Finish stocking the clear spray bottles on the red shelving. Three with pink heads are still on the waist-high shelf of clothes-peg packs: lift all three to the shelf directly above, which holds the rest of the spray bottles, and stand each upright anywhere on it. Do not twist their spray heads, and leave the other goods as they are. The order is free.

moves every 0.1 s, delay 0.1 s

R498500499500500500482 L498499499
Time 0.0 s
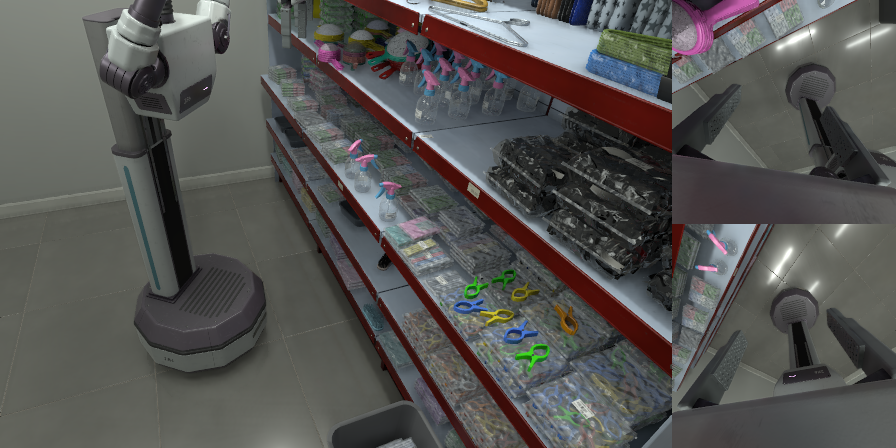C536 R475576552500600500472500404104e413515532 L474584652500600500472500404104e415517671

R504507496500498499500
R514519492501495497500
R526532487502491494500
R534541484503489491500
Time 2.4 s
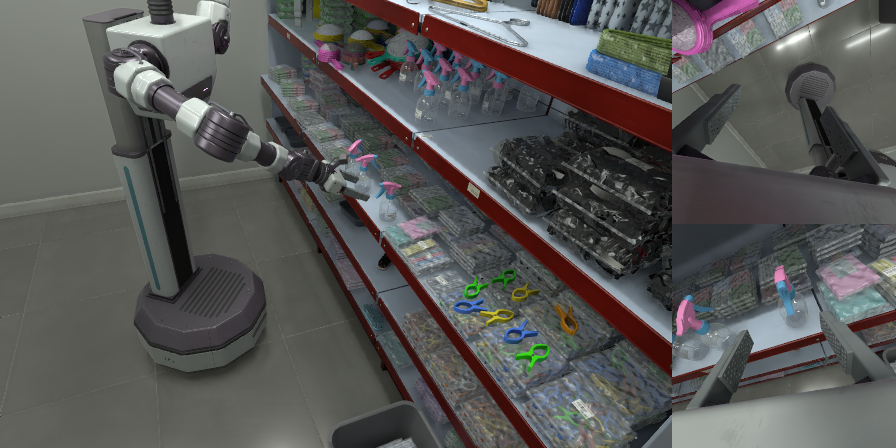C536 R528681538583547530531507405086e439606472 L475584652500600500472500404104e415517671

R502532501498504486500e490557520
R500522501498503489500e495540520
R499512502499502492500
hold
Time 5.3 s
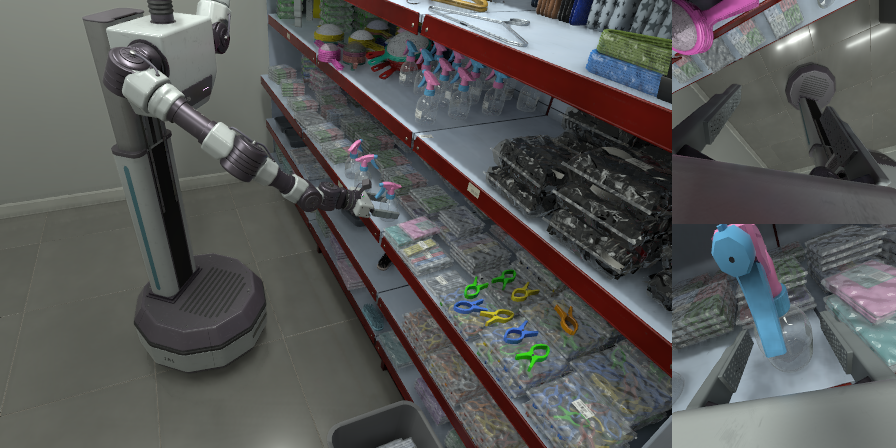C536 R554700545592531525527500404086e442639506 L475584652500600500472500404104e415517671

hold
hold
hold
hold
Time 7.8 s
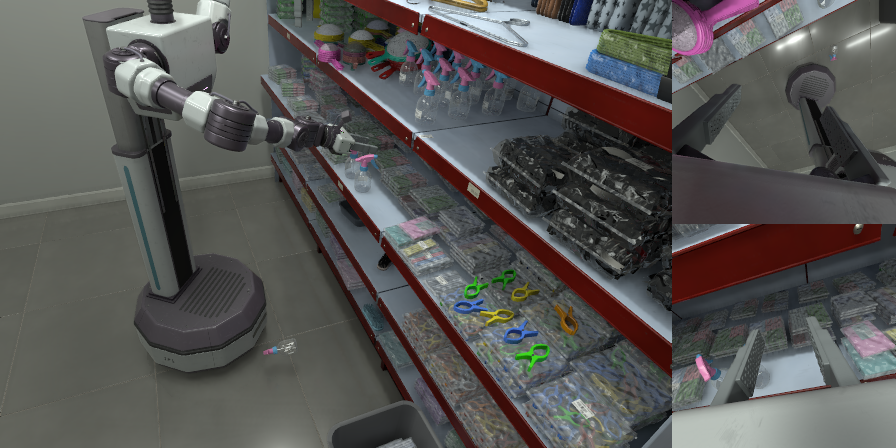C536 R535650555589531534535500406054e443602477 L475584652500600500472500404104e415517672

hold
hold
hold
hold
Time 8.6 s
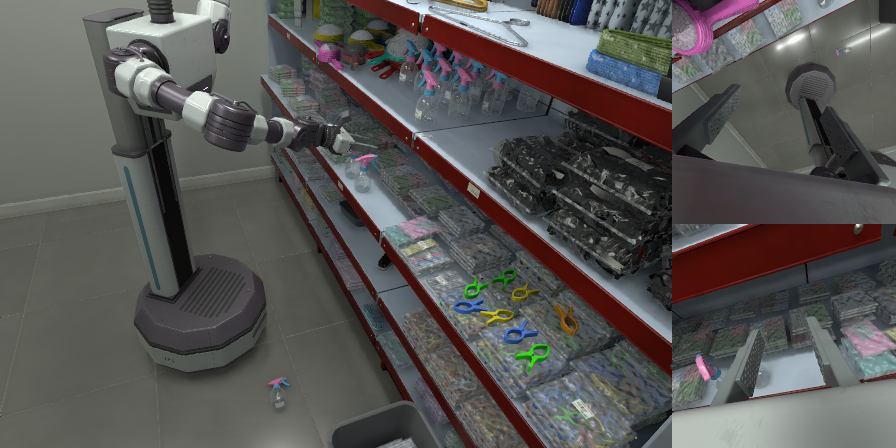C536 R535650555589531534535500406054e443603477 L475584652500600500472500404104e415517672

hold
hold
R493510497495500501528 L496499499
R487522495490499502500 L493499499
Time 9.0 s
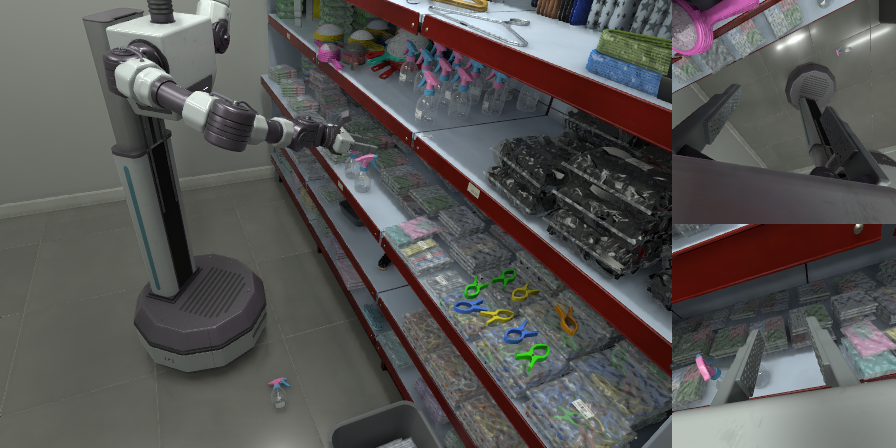C536 R535650555589531534535500406054e443603477 L475584652500600500472500404104e415517672

R480536492485499504500e501504502 L488499498
R477541490482499504500e502504503 L483499497e489499502
R475545490480499505500e503505506 L479499497e484498503
R474545490480498505500e503508507 L477499497e484499504
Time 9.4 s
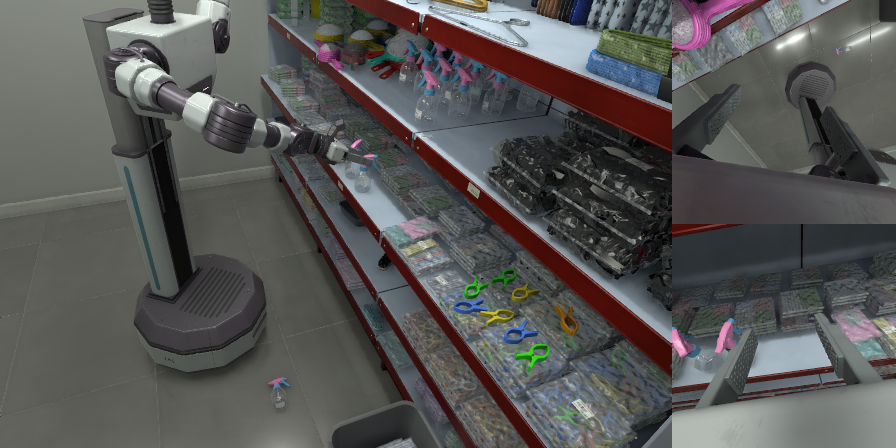C536 R529662552587540528537485408078e443604477 L471584651500600500472500404104e412517673

R474545489480498505500e504508508 L475499496e484501506
R474545488480498506500e505509510 L474500496e482501505
R474544488479498506500e505510511 L474499496e481500504
R474543488479498506500e505512512 L475499497e483501504
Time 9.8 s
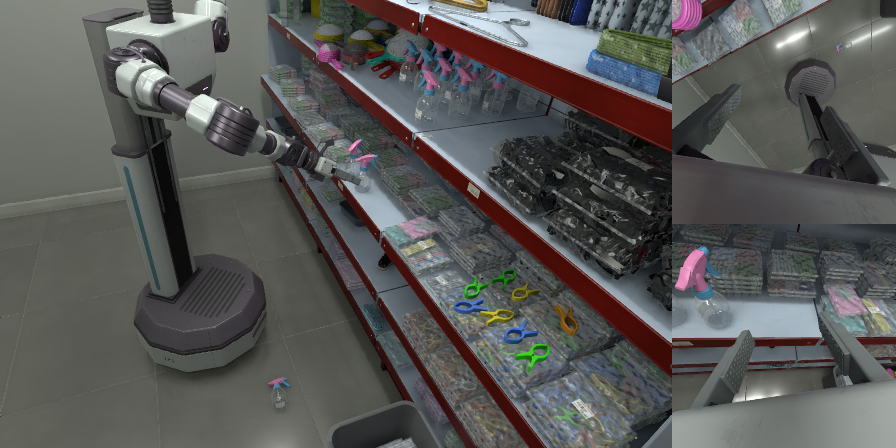C536 R519680548584551518540463416082e444607480 L462584650500600500472500404104e404517675

R473542487480498507500e504515512 L478499497
R473541486480497507500e504514512 L481499497
R473540485481497508500e502517511 L486499497
R474538485481496509500e501518511 L490499498
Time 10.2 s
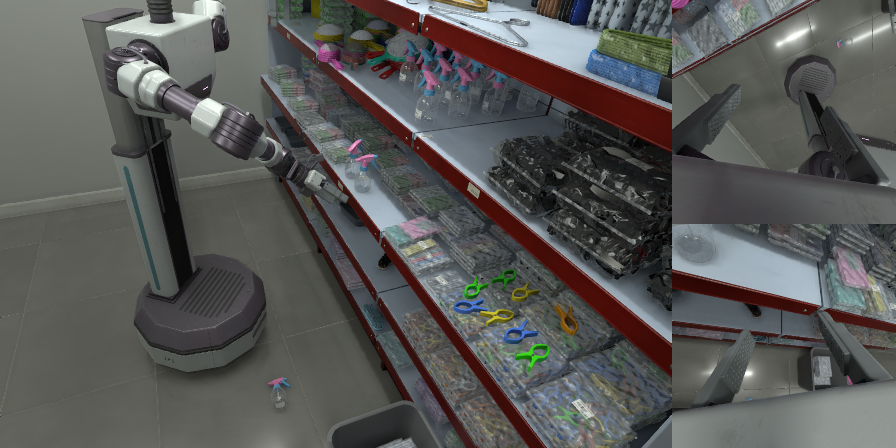C536 R509696543579561505547445431082e445612484 L454584649500600500472500404104e397518677

R473538485482496510500 L494499499
R473536484482495510500
R473536483483494511500
R473533483483494512500
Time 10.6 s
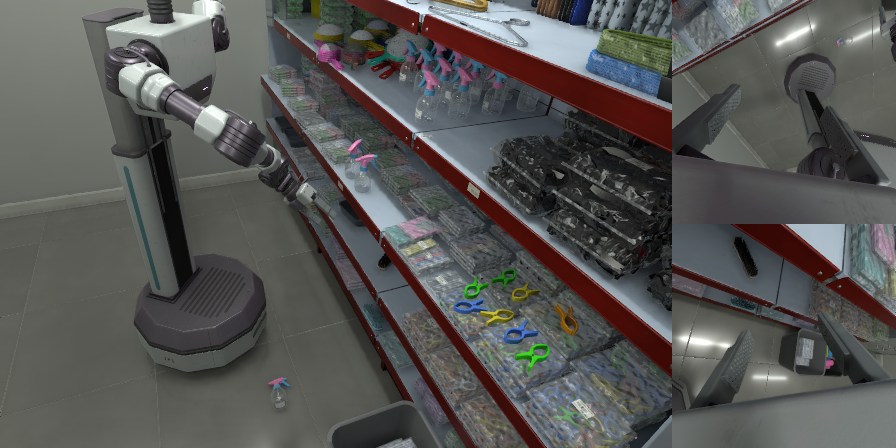C536 R500711536572569493557435450082e445619488 L452584648500600500472500404104e396519678

R473532482484494513500e498517510
R473530482485494513500
R474529482486493514500
R473528482486493514500
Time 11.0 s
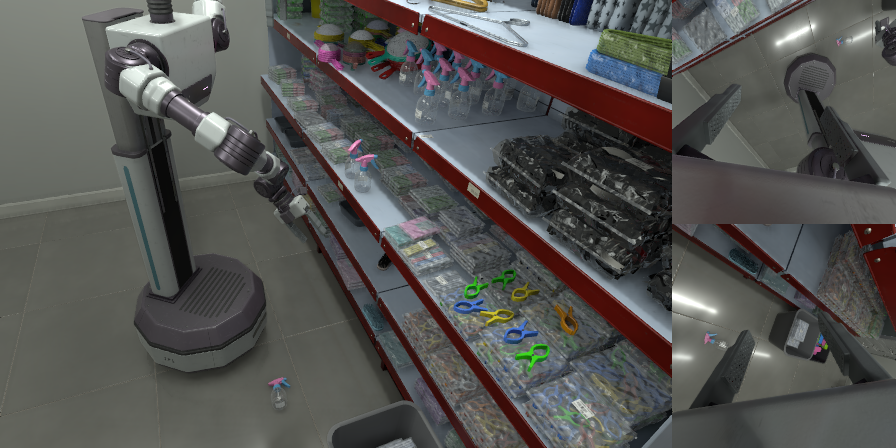C536 R490724529562577483571436470082e444625491 L452584648500600500472500404104e396518678

R473525481487493515500
R472524480487493515500
R473522480488493516500e494516506
R472522481488493516500
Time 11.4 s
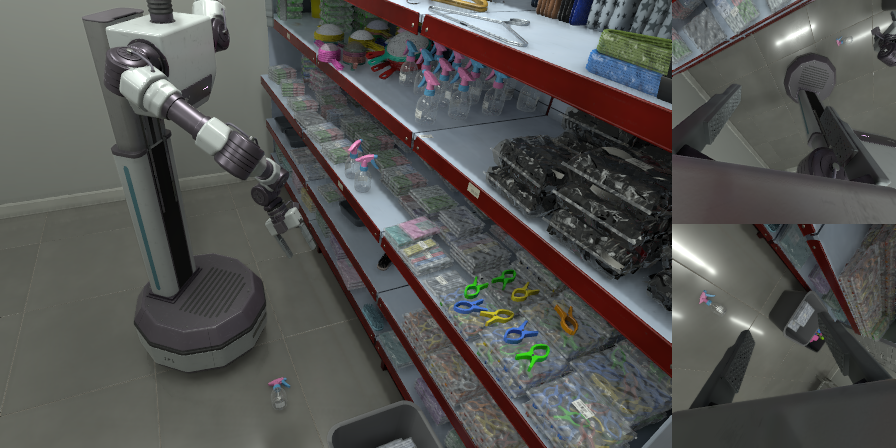C536 R480735522549583473584447489082e443631494 L452584648500600500472500404104e396519678

R473520480488493516500
R472519480489492517500
R472517479489493517500
R472516479489493517500e493515507
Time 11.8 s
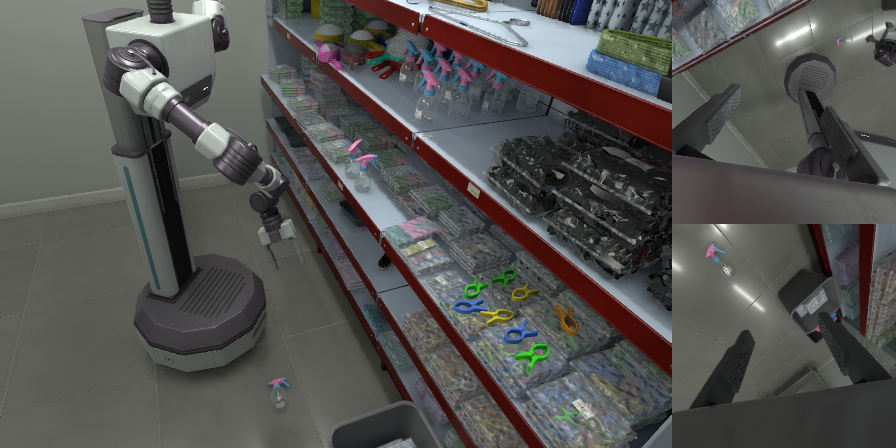C536 R471742515536586464593463503082e441636497 L452584648500600500472500404104e396519677

R471515480489493516500
R471515479490493516500
R476512483492494514500
R482508486494495511500
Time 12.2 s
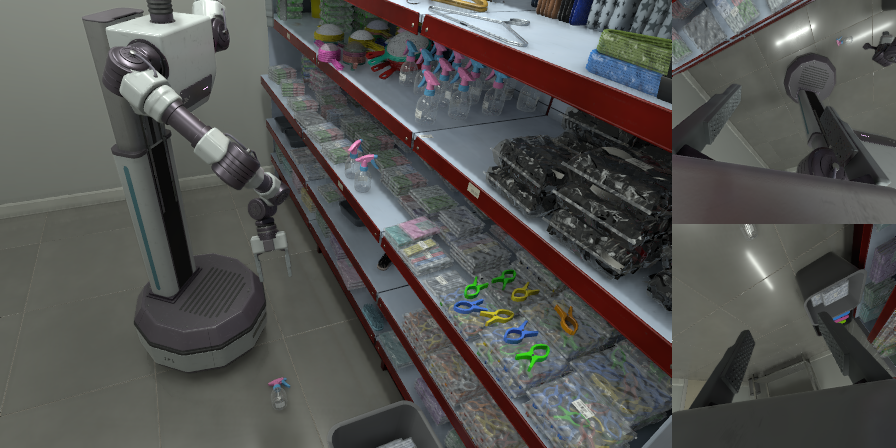C536 R459749506519586452598489518082e438642500 L452584648500600500472500404104e396519677

R489504492496497506500
hold
hold
hold
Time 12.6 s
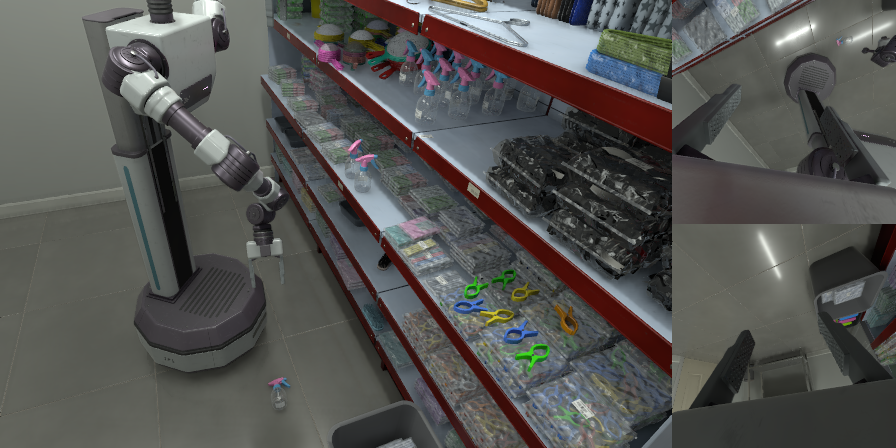C536 R455752502512584447597500523082e438644503 L452584649500600500472500404104e396519678

hold
hold
L498499498
L497499498
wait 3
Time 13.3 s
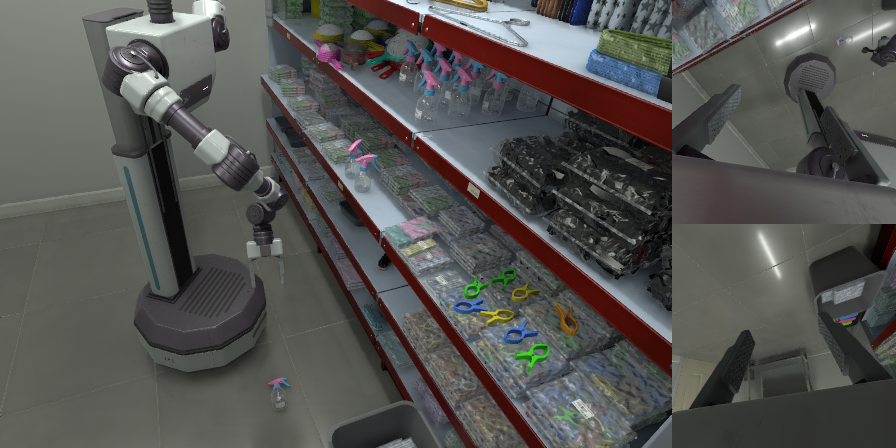C536 R455752502513584447597500523082e438644503 L451584648500600500472500404104e396519678

hold
R499501500 L498500499
R499504500e501504500 L498503499e502504499
R499508500e501508500 L498508499e501508498
R499512500e501512499 L499512499e501513498
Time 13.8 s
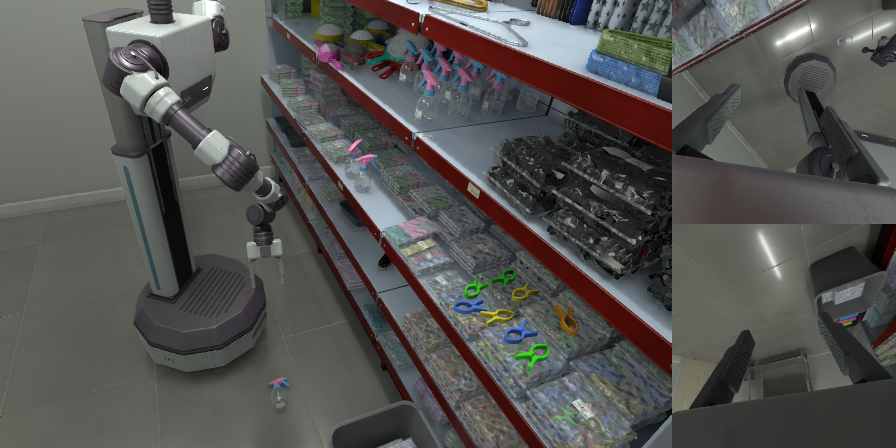C536 R455753502513584447597500523082e438645503 L451585648500600500472500404104e396519678

R500515499e500515500 L499514499e502515499
R499518499e500519500 L499518499e502519499
R499522500e500522500 L498522500e502522500
R499525500e500525501 L498525500e502524501
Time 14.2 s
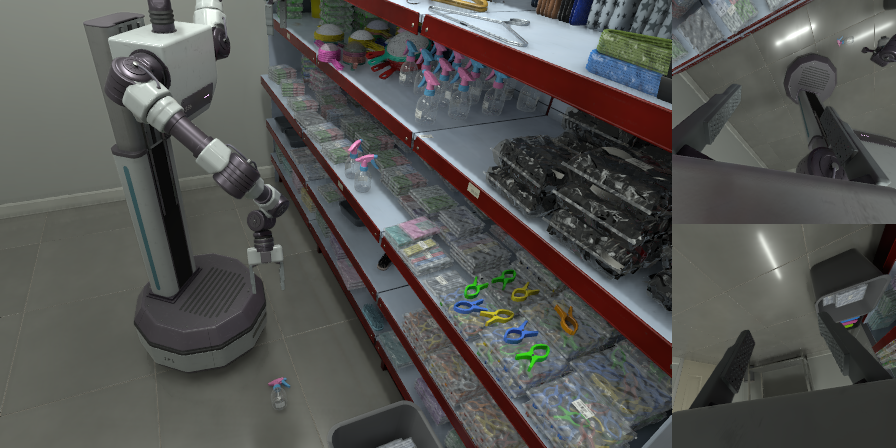C536 R455759502512584447597500523082e438650503 L452592648500600500472500404104e396525678

R500528500e499526502 L498527499e503526503
R500527500e499526502 L499527499e504525503
R499525500e499524501 L499524499e503524501
R499522500e500522499 L498521499e501522499
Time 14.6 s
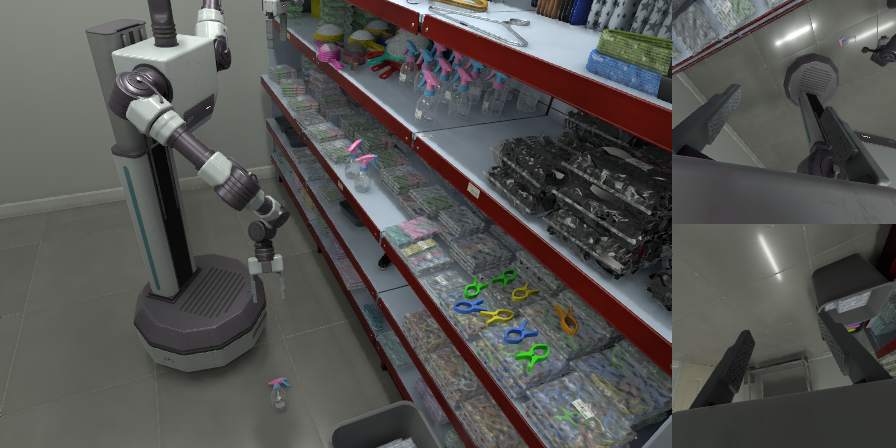C536 R455770502512584447597500523082e437660504 L451603648500600500472500404104e396535679

R499523500e500523500 L498522499e501523499
R499523499e500523500 L498523499e501523499
R499523499e500523500 L499523500e502523500
R500521500e500522500 L499521500e502522499
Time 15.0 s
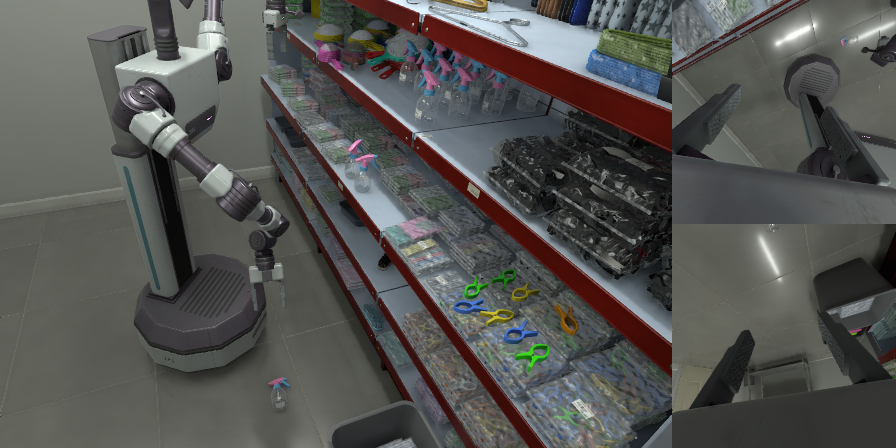C536 R455779502513584447597500523082e437670504 L451612648500600500472500404104e396544679

R500520500e500522499 L499520500e501522499
R499522500e500523500 L498522499e501522499
R499523500e500523500 L498522499e501522499
R499522500e500522500 L498521499e502522499
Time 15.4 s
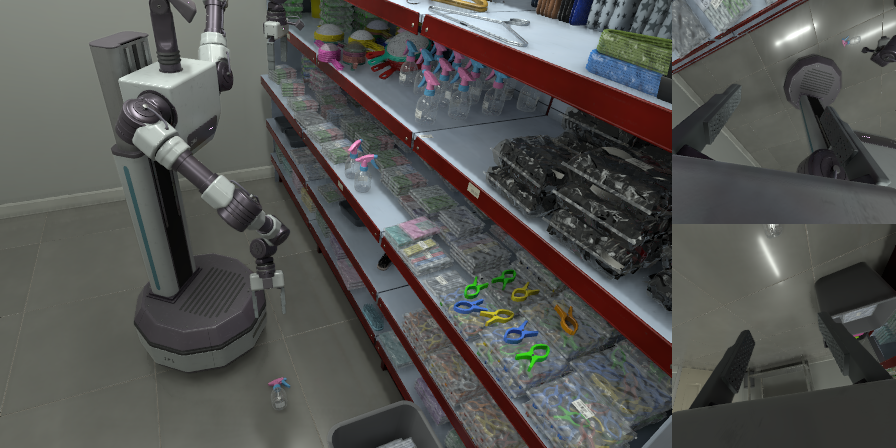C536 R455788502512584447597500523082e437678503 L451621648500600500472500404104e396553679

R500522500e500523500 L499522499e502523500
R499523499e500523500 L499523499e502523500
R499523499e500523500 L499523499e502523499
R499522500e501522500 L498521500e501522498
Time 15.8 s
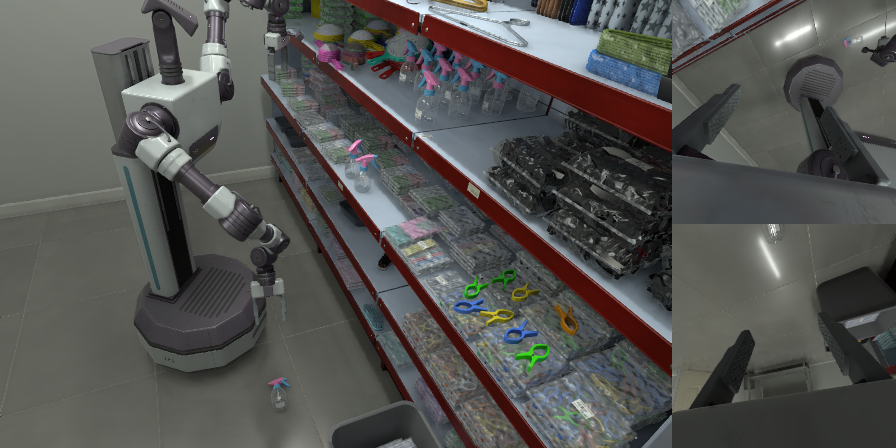C536 R455797502512584447597500523082e437687504 L451629648500600500472500404104e396562679

R500523500e500523500 L498523500e501523499
R500523500e500523500 L499522499e501523500
R499522500e500523500 L499522499e502523500
R499521500e500522500 L499521499e502522499
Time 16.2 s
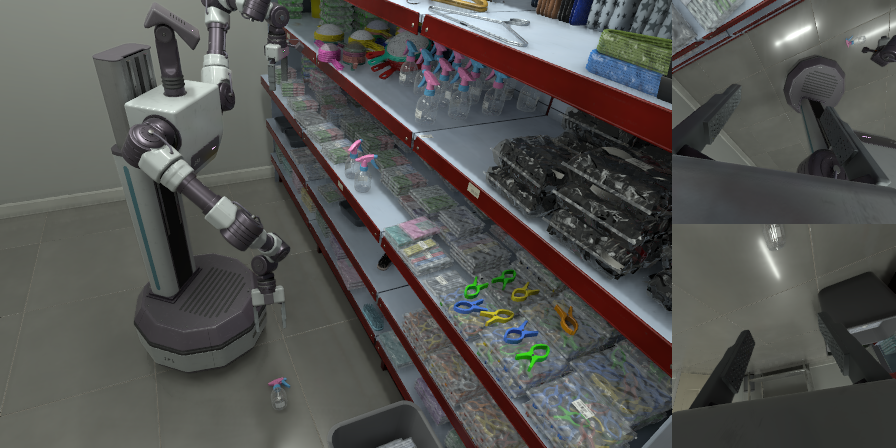C536 R455806502512584447597500523082e437696504 L451638648500600500472500404104e396571679

R500521500e500522500 L498521499e501522499
R500523499e500523500 L498523499e502523500
R499523500e500523500 L499522500e501523499
R499524500e500524500 L499523500e502523500
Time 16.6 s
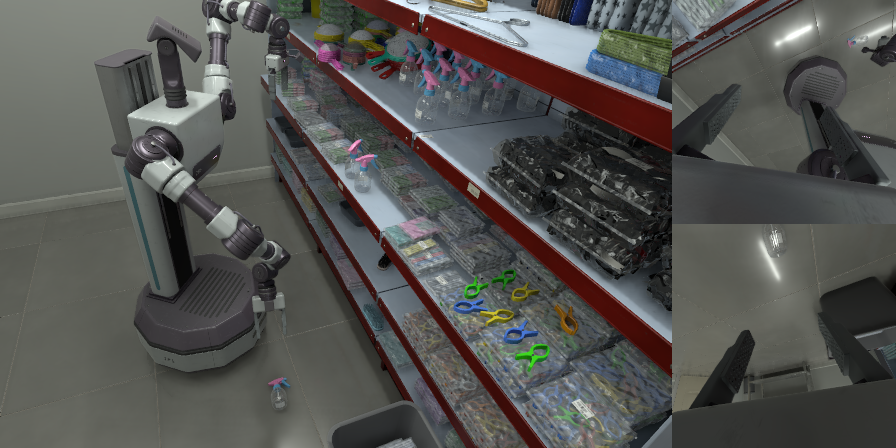C536 R455815502513584447597500523082e437705504 L451647648500600500472500404104e396580679

R500521500e500522500 L499521500e501522499
R500522500e500522500 L498522499e502522500
R500521500e500522499 L499521499e501521499
R499522500e500522500 L499521499e501522499
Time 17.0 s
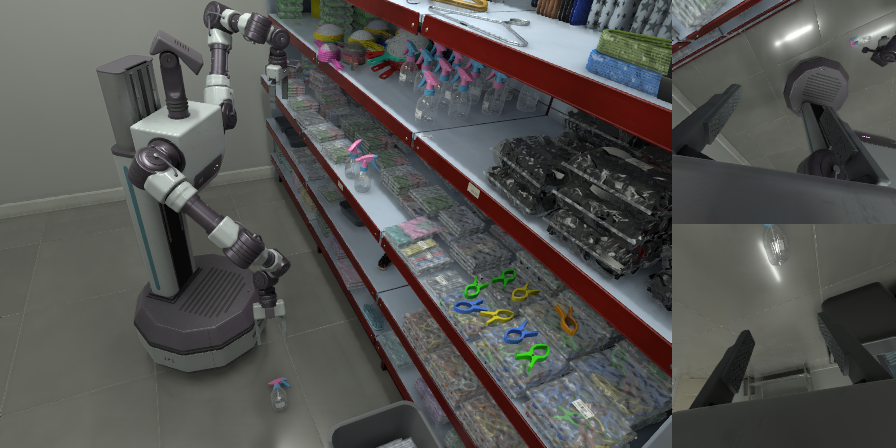C536 R455823502513584447597500523082e437714504 L451655648500600500472500404104e396589679

R499521500e501522499 L499521500e501522498
R499522500e501523500 L499522500e501523499
R500523500e500524500 L499523499e501523499
R500524499e500524500 L499524499e502524501
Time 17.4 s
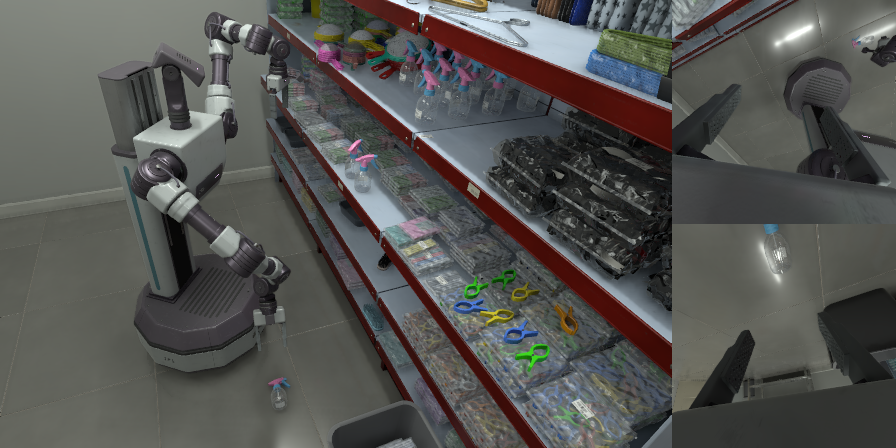C536 R455833502513584447597500523082e437723503 L451665648500600500472500404104e396598678

R500524500e500524500 L498524499e502524501
R500523500e500524500 L498523500e502524500
R500523500e500523500 L499522500e501523499
R499522500e500523500 L499521499e501522498
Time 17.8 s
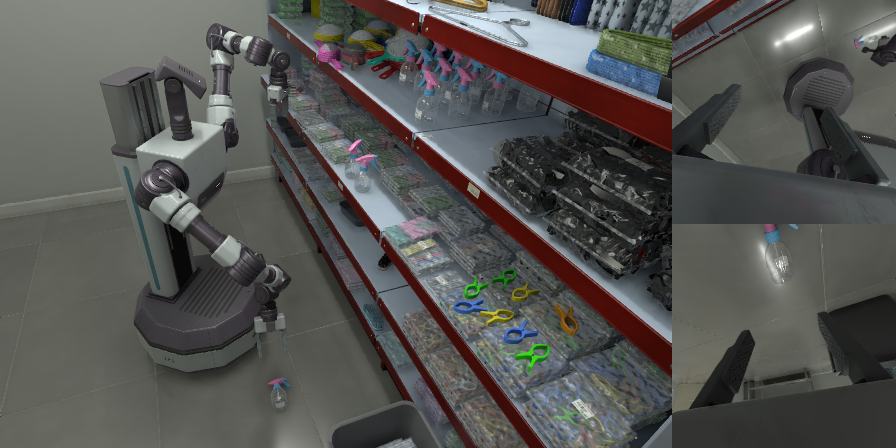C536 R455841502512584447597500523082e437732504 L451673648500600500472500404104e396607679

R499520499e501521499 L499520499e500521497
R500517500e502520497 L499516499e499519495
R500513499e501516497 L499513500e500516496
R500509500e501511499 L499509499e501511498
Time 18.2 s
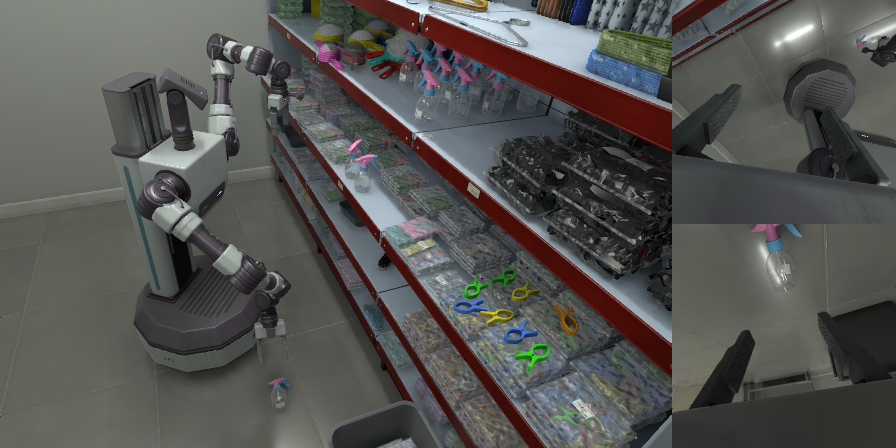C536 R455850502513584447597500523082e438741503 L451682648500600500472500404104e396615678

R500505500e500506500 L498506500e501506500
hold
R499501500
hold
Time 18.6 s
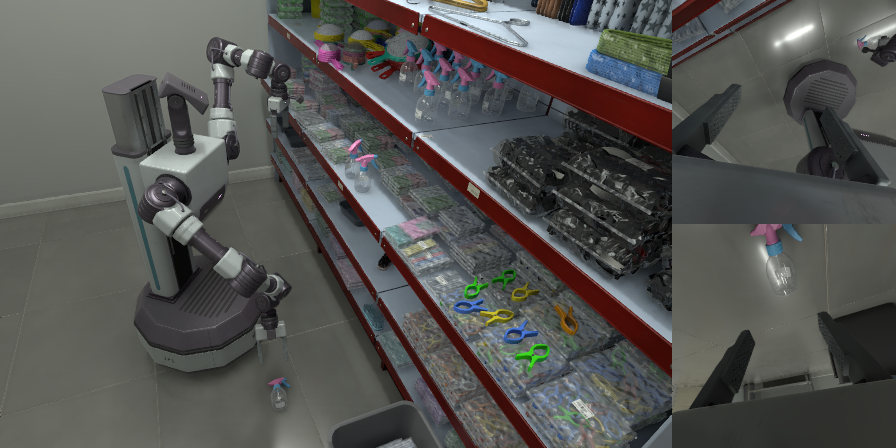C536 R455851502513584447597500523082e438744503 L451684648500600500472500404104e395619677

hold
hold
R500501500 L499500499
R500505500e500505500 L499505499e502505500
R500513500e500513500 L499512499e502513499
